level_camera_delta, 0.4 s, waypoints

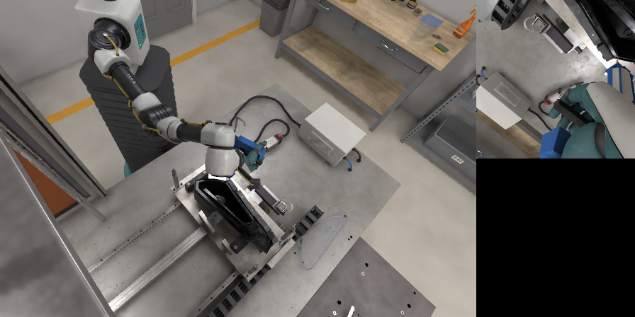R 158 697 440, 67 12 73, -3 99 -13, 43, tips 13 16 125, 23 79 125, 4 69 125, -14 75 123, -28 88 108. Base. Camera 1182, 10 86 50, 99 -11 0

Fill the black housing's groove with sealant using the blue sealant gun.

R495499502501499502485t505512499i500495500m500493498r500494499l501496501 B500500500
